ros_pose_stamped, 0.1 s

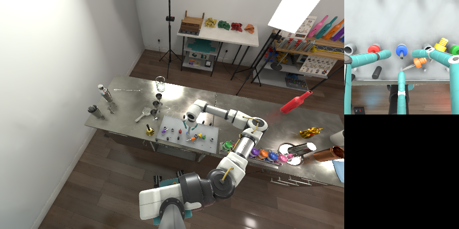R 452 -235 105, 0 0 -100, -82 -57 0, 46, tips 0 -29 200, 25 15 199, -26 15 199. Base. Camera 40 -22 1148, 49 -8 -87, -17 -98 0
pose: {position: {x: 0.4517, y: -0.2347, z: 0.1049}, orientation: {x: 0.887, y: -0.462, z: -0.001, w: 0.001}}
gripper: {position: 0.0459}
thumb: {thumb_x: 0.0000, thumb_y: -0.0293, thumb_z: 0.1997}
index: {index_x: 0.0253, index_y: 0.0147, index_z: 0.1991}
middle: {middle_x: -0.0255, middle_y: 0.0147, middle_z: 0.1991}
base: {forward: 0.0000, left: 0.0000, turn_left: 0.000}

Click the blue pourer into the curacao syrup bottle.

pose: {position: {x: 0.4515, y: -0.2351, z: 0.0826}, orientation: {x: 0.887, y: -0.462, z: -0.001, w: 0.001}}
gripper: {position: 0.0461}
index: {index_x: 0.0255, index_y: 0.0148, index_z: 0.1990}
middle: {middle_x: -0.0248, middle_y: 0.0140, middle_z: 0.1990}
